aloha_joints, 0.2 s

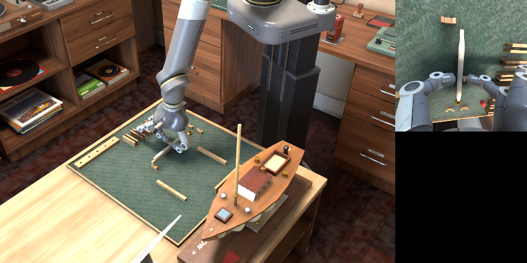R joints -37 58 -15 110 16 17 72, 497 151 847, 4 -13 -99, 39 -91 14, 23, tips 0 -24 158, 30 122 159, 0 22 160, -30 125 157. Torso joints 926. Base. Camera 888 1158 1806, -34 -69 -64, -89 46 -2
[-0.643, 1.017, -0.263, 1.927, 0.276, 0.299, 1.250, 0.15, 0.000, -0.024, 0.158, 0.030, 0.122, 0.159, 0.000, 0.022, 0.160, -0.030, 0.125, 0.157, 0.926, 0.000, 0.000, 0.000]

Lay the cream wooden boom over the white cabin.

[-0.645, 1.031, -0.259, 1.925, 0.287, 0.273, 1.259, 0.15, 0.000, -0.024, 0.158, 0.030, 0.125, 0.156, 0.000, 0.022, 0.160, -0.030, 0.125, 0.157, 0.927, 0.000, 0.000, 0.000]
